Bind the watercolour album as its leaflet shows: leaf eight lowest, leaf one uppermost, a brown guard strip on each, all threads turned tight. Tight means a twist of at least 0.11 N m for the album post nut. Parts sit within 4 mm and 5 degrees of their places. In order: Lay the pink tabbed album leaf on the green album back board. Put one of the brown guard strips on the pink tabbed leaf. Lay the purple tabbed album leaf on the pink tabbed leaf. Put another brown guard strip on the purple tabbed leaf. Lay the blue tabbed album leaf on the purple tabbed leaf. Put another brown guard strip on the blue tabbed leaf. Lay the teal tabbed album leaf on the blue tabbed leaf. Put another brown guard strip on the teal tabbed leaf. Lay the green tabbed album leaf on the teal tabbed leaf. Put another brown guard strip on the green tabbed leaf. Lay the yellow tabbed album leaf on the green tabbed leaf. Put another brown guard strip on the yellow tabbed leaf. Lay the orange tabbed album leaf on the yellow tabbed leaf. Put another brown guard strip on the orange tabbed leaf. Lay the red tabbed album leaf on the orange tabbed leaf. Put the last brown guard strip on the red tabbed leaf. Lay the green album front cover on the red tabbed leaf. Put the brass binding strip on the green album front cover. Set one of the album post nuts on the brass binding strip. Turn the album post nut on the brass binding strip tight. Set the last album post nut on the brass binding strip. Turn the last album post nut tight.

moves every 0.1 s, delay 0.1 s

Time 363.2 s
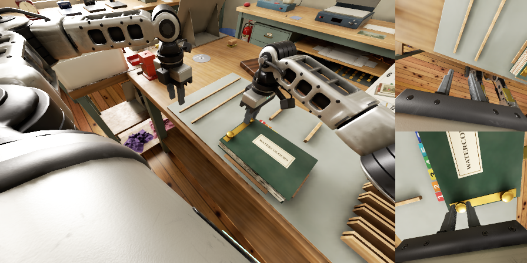C551 R546592336500600501421500438023e571542268 L482579348500600500574500433035e413528328 E538552

R500500500500500500510
hold
hold
R500501500500495500500
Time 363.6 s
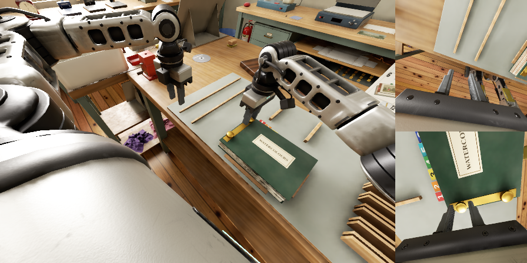C551 R546592336500600501421500438033e571542268 L482579348500600500574500433035e413528328 E538552

R501501500500488500500
R501501500500475500500
R501501500500460500500
R500500500500451500500
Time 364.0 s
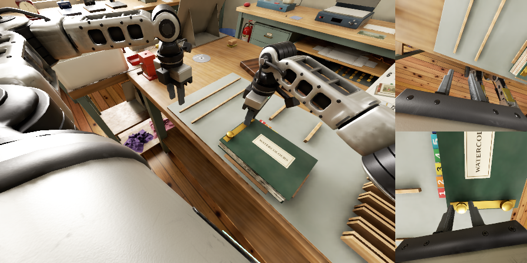C551 R547592336500600501450500413033e571541268 L482579348500600500574500433035e413528328 E538552

R500500500500449500500
R500500500500449499500
R500500500500448499500
R499500500500448500500
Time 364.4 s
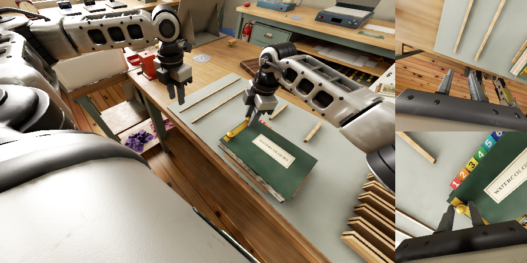C551 R547592336500600500526500403033e572539268 L482579348500600500574500433035e413528328 E538552

R499500500500449500500
R500500500501449500500
R500500500501448500500
R500500500500448500500
